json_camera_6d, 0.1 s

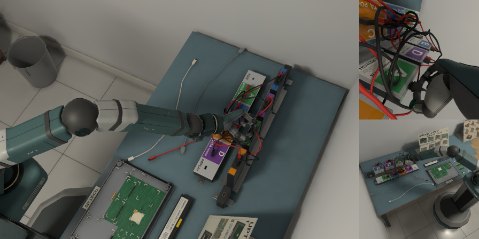R 251 44 1372, 82 55 18, 46 -81 37, 9, tips 16 30 107, 18 62 108, 6 45 63. Base. Camera 1431, -7 -44 -89
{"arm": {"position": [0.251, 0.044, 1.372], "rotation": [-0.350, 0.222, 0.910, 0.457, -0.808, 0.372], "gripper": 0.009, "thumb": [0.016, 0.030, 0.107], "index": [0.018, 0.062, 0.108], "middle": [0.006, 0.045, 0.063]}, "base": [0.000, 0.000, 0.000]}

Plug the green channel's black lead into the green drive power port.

{"arm": {"position": [0.253, 0.042, 1.374], "rotation": [-0.377, 0.240, 0.895, 0.451, -0.796, 0.404], "gripper": 0.000, "thumb": [0.019, 0.042, 0.102], "index": [0.020, 0.050, 0.102], "middle": [0.006, 0.045, 0.063]}, "base": [0.000, 0.000, 0.000]}
